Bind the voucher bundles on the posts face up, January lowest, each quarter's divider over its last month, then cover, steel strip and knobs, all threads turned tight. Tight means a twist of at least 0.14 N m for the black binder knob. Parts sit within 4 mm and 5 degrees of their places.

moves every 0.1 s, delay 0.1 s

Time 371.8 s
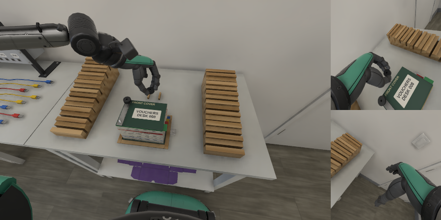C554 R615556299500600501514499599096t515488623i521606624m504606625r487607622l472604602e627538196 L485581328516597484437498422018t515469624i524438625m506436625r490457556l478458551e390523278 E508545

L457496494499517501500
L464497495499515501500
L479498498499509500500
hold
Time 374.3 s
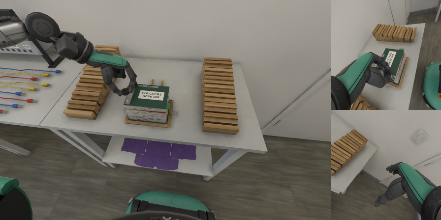C554 R615556299500600501514499599096t515488623i521606624m504606625r487607622l472604602e627538196 L468579326511598481421497439018t514469624i524438625m506436624r490457556l478458551e381529264 E508545

hold
hold
hold
L500504500
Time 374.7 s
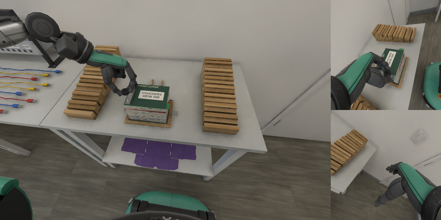C554 R615556299500600501514499599096t515488623i521606624m504606625r487607622l472604602e627538197 L468579326511598481421497439018t514469624i524438625m506436624r490457556l478458551e381529265 E508545

L499507498
L498509498
L498508498
L499507499
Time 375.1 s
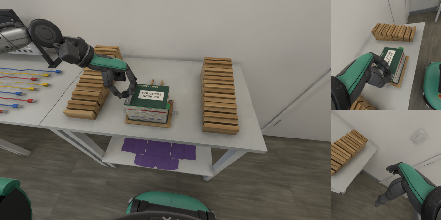C554 R615556299500600501514499599096t515488623i521606624m504606625r487607622l472604602e627538197 L467582325511598481421497439018t514469624i524438625m506436624r490457556l478458551e381530264 E508545

L500506500
L500504500
hold
hold
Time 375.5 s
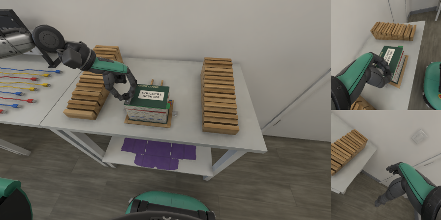C554 R615556299500600501514499599096t515488623i521606624m504606625r487607622l472604602e627538196 L467584325511598481421497439018t514469624i524438625m506436624r490457556l478458551e381531264 E508545

hold
L500501500
L500503500
L500504499
L500504499
L500505499
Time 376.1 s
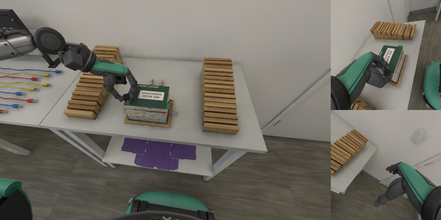C554 R615556299500600501514499599096t515488623i521606624m504606625r487607622l472604602e627538197 L467585325511598481421497439018t514469624i524438625m506436624r490457556l478458551e381531264 E508545

L500505500t503483495
L500504500
hold
L500500500
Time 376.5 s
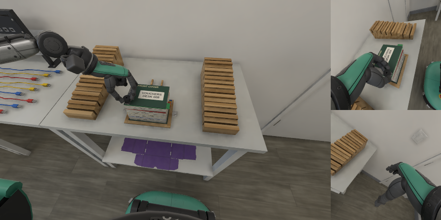C554 R615556299500600501514499599096t515488623i521606624m504606625r487607622l472604602e627538197 L467587325511598481421497439018t514470624i524438625m506436624r490457556l478458551e381531264 E508545

hold
L500500499
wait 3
Lt502485496i499507498m500507498
Lt501494498i499503499m500503499
Lt500501500i500499500m500499500
Lt500501500i500499500
Lt500501500i500498500m500499500
Lt500502500i500498500m500498500
Lt501505500i500495500m500496500
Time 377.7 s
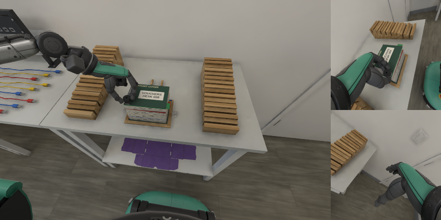C554 R615556299500600501514499599096t515488623i521606624m504606625r487607622l472604602e627538197 L467587325511598481421497439022t514472624i524436625m506434624r490457556l478458551e381531264 E508545

Lt501506500i500494500m500493500r500501502l500500503
Li500494500r500502506l501502505
Lm500498501r500501504l500501503
Lr501503504l501502504
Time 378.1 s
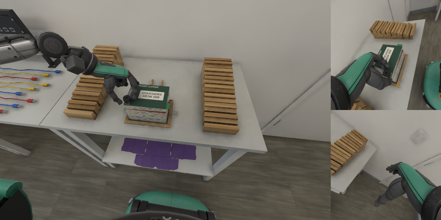C554 R615556299500600501514499599096t515488623i521606624m504606625r487607622l472604602e627538197 L467587325511598481421497439035t515478624i524429625m506427624r490459560l478460555e381531264 E508545

Lr500502504
Lr500501503l501501503
L501499499505500503500r500500502
L501499498511500506500r500499501l500500501
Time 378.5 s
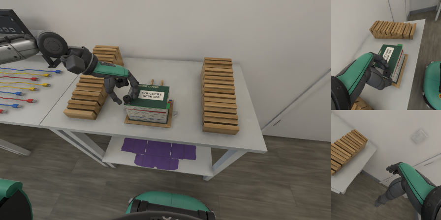C554 R615556299500600501514499599096t515488623i521606624m504606625r487607622l472604602e627538197 L467587325510598481421497439036t515478624i524428625m506428625r490461564l479461558e381531264 E508545

L502499497514500507500r500499501l500500501
L502499497513500506500r500499501
L501499498508500504500
L500499499r500500501
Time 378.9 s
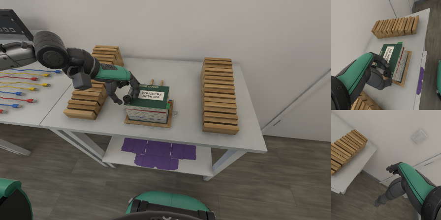C554 R615556299500600501514499599096t515488623i521606624m504606625r487607622l472604602e627538197 L468587324501600499421500439036t515478624i524428625m506428625r490460565l478461560e380532262 E508545

hold
hold
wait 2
L500500500500497500500
L500500500500482501500
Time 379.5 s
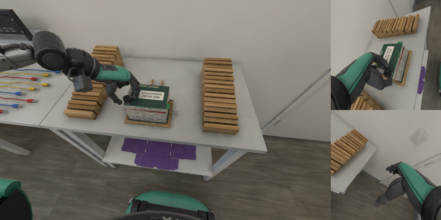C554 R615556299500600501514499599096t515488623i521606624m504606625r487607622l472604602e627538197 L467587324500600500421500439036t515478624i524428625m506428625r490460566l479461560e379532262 E508545

L500500500500465501500
L500500500501454500500
L500499500501450500500e513491524
L500499501501448501500
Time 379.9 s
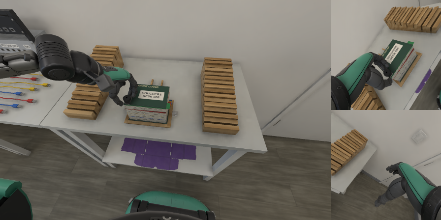C554 R615556299500600501514499599096t515488623i521606624m504606625r487607622l472604602e627538197 L467587324500600499453499412036t515478624i524428625m506428625r490460566l479461560e380531264 E508545

L499499501501447501500
L499500501501447501500e538484547
L499499500501447501500
L500499500500446501500
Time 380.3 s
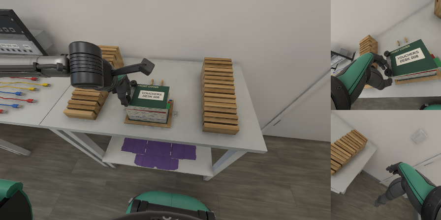C554 R615556299500600501514499599096t515488623i521606624m504606625r487607622l472604602e627538197 L467587325501600500526500403036t515478624i524428625m506428625r490460566l479461560e391526279 E508545

L500500499499446501500e545487535
L500500499500459501500e535478522
L499499500500479502500
L499499499499493501500e508491503
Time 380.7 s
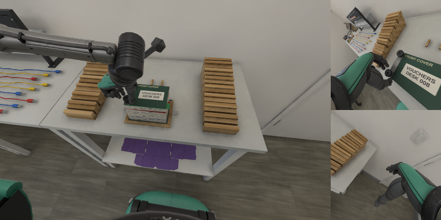C554 R615556299500600501514499599096t515488623i521606624m504606625r487607622l472604602e626538196 L467587324501600501582500443036t515478624i524428625m506428625r490460566l479461560e407520293 E508545

L499500499
hold
hold
Li500499500
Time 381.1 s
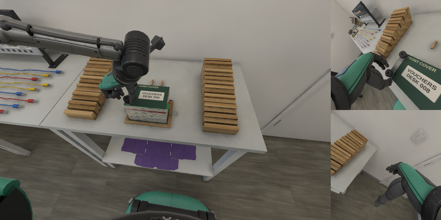C554 R615556299500600501514499599096t515488623i521606624m504606625r487607622l472604602e627538197 L467587325500600500586500448036t515478624i524428625m506428625r490460566l479461560e409518294 E508545

L502500501t500497500i500503500m501504500
L503500501t500496500m501505500
L502500501i500504500m500505500
Lt500497500i500503500m500505500
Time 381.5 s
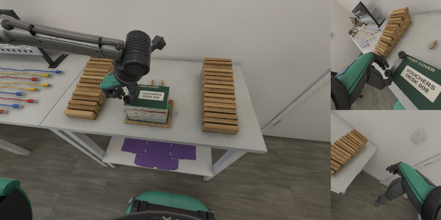C554 R615556299500600501514499599096t515488623i521606624m504606625r487607622l472604602e627538197 L468588325500600500586500448031t515476624i524430625m507431625r490460566l479461560e410518294 E508545

Lt500497500i500503500m500505500
Lt500497500i500503500m500505500
Lt500497501i500503501m500500499
Lt500501500i500503500m500499499
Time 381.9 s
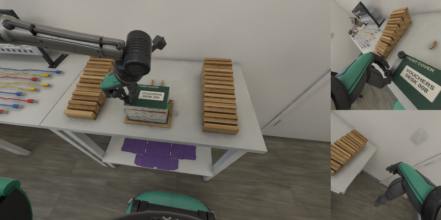C554 R615556299500600501514499599096t515488623i521606624m504606625r487607622l472604602e627538197 L468588325500600500586500448023t515473624i524434625m507436626r490460566l479461560e410518294 E508545

Li500505500
Li500506500
Lt500492499i499503499m500503499r500500499l500500499
Lt501487497i499504498m499505498r500500497l501500497
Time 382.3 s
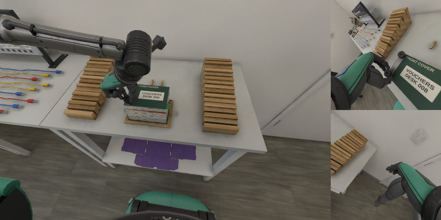C554 R615556299500600501514499599096t515488623i521606624m504606625r487607622l472604602e627538196 L468588325500600500586500448023t515473624i524437626m507434625r490460566l479461560e410518294 E508545

Lt501490498m500504499
Lt501490497i499505498m500504499r500500497l501499497
Lt501488497i499507498m500505498r500500497
L500499500500504500500t501487497m499506498r500500497l500500498
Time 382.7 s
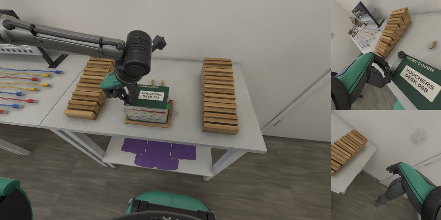C554 R615556299500600501514499599096t515488623i521606624m504606625r487607622l472604602e626538197 L468588325500600500585500448020t515470624i524437625m506435625r490460563l479461556e410518294 E508545

L499500500500522500500r500500497l500500498
L499500499500541500500m500506498r500500497l500500498
L498500499500551499500t500487496l500499498e460504468
L498500499499554499500t500485495i499507498m500506498r500499498l500499498
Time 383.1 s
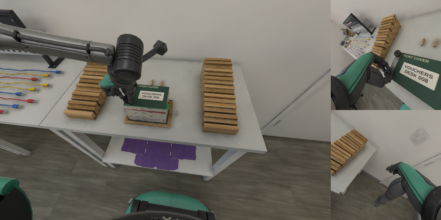C554 R615556299500600501514499599096t515488623i521606624m504606625r487607622l472604602e626538196 L468588325500600500567500426018t516470624i524438625m506436625r490460559l479460554e403519290 E508545

L499500499499555500500t499483495m500507498
L499501499500554500500t499481494i498509497m500508497l500499499
L499501500500552499500t499482494r499499499l500499499
L499501500500551499500
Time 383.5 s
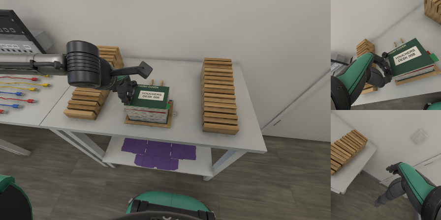C554 R615556299500600501514499599096t515488623i521606624m504606625r487607622l472604602e626538197 L468588325499600499496499400018t516469624i524438625m506436625r491459557l478459552e387524273 E508545

L498501501500548499500r500499499
Re500501500 L498501501499545499500e493505485
L499501502499544499500
L499501502499544499500t499482494r499498499
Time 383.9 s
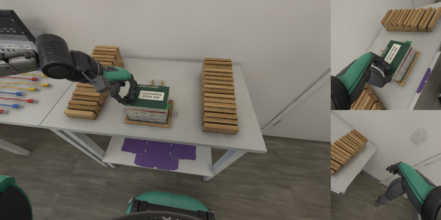C554 R615556299500600501514499599096t515488623i521606624m504606625r487607622l472604602e627539197 L467588325499600500433499426018t516469624i524438625m506436625r490458556l478458551e380530263 E508545

L499501502499544498500
L499501503499547499500
L499501503499551499500
L500501503499554499500
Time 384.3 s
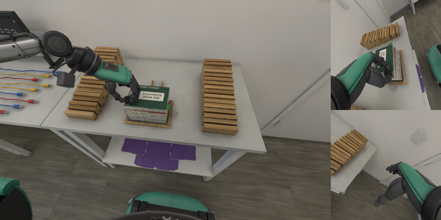C554 R615557299500600501514499599096t515488623i521606624m504606625r487607622l472604602e627539197 L467588326499600500402499481018t516470624i524438625m506436624r490457556l478458551e382529268 E508545

L500500503499554499500e528497539
Re499501500 L501500503499554499500
L501500503499555500500
L502500503499555500500t498482494i499508498
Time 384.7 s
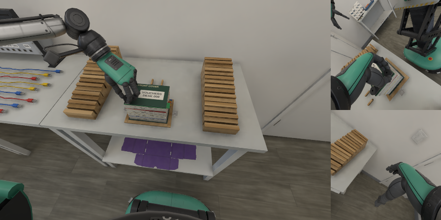C554 R615556299500600501514499599096t515488623i521606624m504606625r487607622l472604602e627538197 L467587325500600500416500554018t516469624i524438625m506436625r489457556l478458551e393527282 E508545

L502500502499554500500e539498531
L502500502499554500500e539491526
L502500501500555500500t497485495i498507498m500508497
L503499501500555500500t499494498i499503499m500504499e531493516
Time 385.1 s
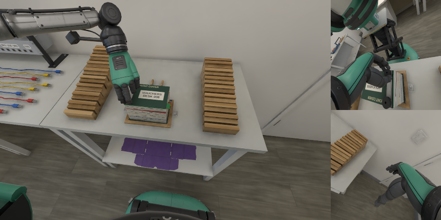C554 R615556299500600501514499599096t515488623i521606624m504606625r487607622l472604602e627538197 L467587326501600500478500598018t516469624i525438625m506435625r489457556l478458551e408526294 E508545

L503499500499555501500t500501500i500499500m500501500
L503499500499554501500t500501500m500499500e523492509
L502500500499552501500t500502500i500499500m500499500e518483504
L500499500500531501500t500502500i500499500m500498500
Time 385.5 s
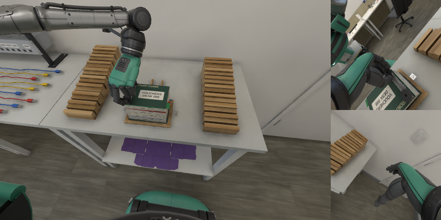C554 R615556299500600501514499599096t515488623i521606624m504606625r487607622l472604602e627538197 L468587325501600500553500585021t516471624i525435626m506435625r489457556l478458551e418523299 E508545

L500499500500504501500t500503500i500499499m500498499
L499500501500487500500t500502500m500498499e500500500
L499500501500482500500m500499500
L500500500500482500500m500501500
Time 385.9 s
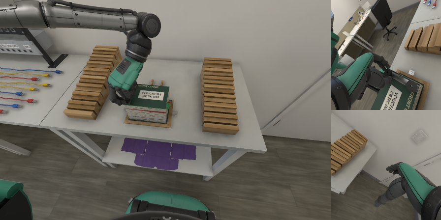C554 R615556299500600501514499599096t515488623i521606624m504606625r487607622l472604602e627538197 L468588326500600500568500573026t516473624i525433625m506432624r489457556l478458551e421520300 E508545

L501500499500481500500
L500500500501471500500i499499500r500502504l501502502e491503497
L499500500501457500500m500500501r500501504l501502503
L499500500500448500500e475506489
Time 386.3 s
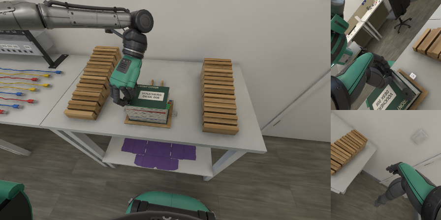C554 R615556299500600501514499599096t515488623i521606624m504606625r487607622l472604602e626538197 L468588326500600500541500591026t516473624i525433625m506433624r490457557l478459551e418521299 E508545

L499500500500446500500t499501500r500501503
L499500500501446500500r500502503l500500502
L499500499501446499500r500501503e462505475
L499500499501446499500m500499500
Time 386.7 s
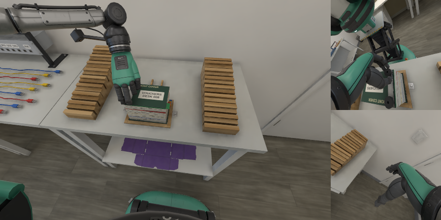C554 R615556299500600501514499599096t515488623i521606624m504606625r487607622l472604602e627538196 L468588326499600500467500594027t515474624i524432625m506432625r490459561l478460554e407524293 E508545

L499500499501446499500r500500502l500500502e463501467
L499500499501446500500r500500502
L500499498501446500500r500500502
L500500498501447500500r500500502l501500502
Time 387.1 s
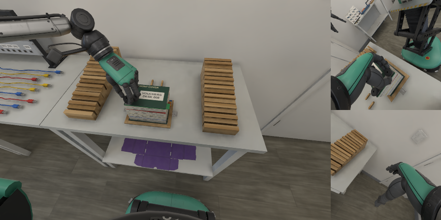C554 R615556299500600501514499599096t515488623i521606624m504606625r487607622l472604602e627538197 L467588326499600500410499544028t515474624i524432625m506432626r490459564l478460557e392525281 E508545

L500499499501447499500
L500500499501450499500
L501499498501453500500l500500501
L502499498500456500500
